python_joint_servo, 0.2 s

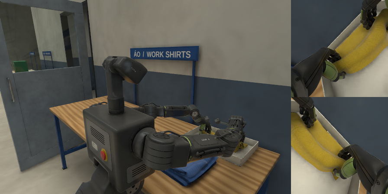R joints 77 15 -72 35 67 -50 5, 733 -167 32, 2 0 -100, 97 25 2, 48, tips 15 17 124, 21 81 125, 4 80 125, -12 77 122, -28 79 109. L joints 79 -1 -77 30 58 -51 26, 720 27 30, 1 -1 -100, -98 18 -2, 49, tips 15 -17 124, 21 -82 126, 4 -82 125, -13 -77 122, -28 -79 109. Torso joints 348. Base. Camera -301 -581 619, 61 75 -26, 77 -64 -3
right.servo_j([1.349, 0.261, -1.250, 0.616, 1.174, -0.880, 0.090])
right.gripper.move(0.048)
right.move_thumb(0.015, 0.017, 0.124)
right.move_index(0.021, 0.081, 0.125)
right.move_middle(0.004, 0.080, 0.125)
right.move_ring(-0.012, 0.077, 0.122)
right.move_little(-0.028, 0.079, 0.109)
left.servo_j([1.373, -0.023, -1.338, 0.517, 1.005, -0.893, 0.447])
left.gripper.move(0.049)
left.move_thumb(0.015, -0.017, 0.124)
left.move_index(0.021, -0.082, 0.126)
left.move_middle(0.004, -0.082, 0.125)
left.move_ring(-0.013, -0.077, 0.122)
left.move_little(-0.028, -0.079, 0.109)
torso.move(0.348)
base.move(0.000, 0.000, 0.000)

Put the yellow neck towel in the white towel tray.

right.servo_j([1.343, 0.284, -1.255, 0.663, 1.161, -0.888, 0.119])
right.gripper.move(0.035)
right.move_thumb(0.016, 0.026, 0.123)
right.move_index(0.021, 0.076, 0.125)
right.move_middle(0.004, 0.077, 0.125)
right.move_ring(-0.012, 0.074, 0.122)
right.move_little(-0.028, 0.076, 0.109)
left.servo_j([1.373, -0.017, -1.339, 0.530, 1.002, -0.899, 0.454])
left.gripper.move(0.029)
left.move_thumb(0.016, -0.031, 0.122)
left.move_index(0.021, -0.073, 0.124)
left.move_middle(0.004, -0.076, 0.124)
left.move_ring(-0.013, -0.076, 0.122)
left.move_little(-0.028, -0.077, 0.109)
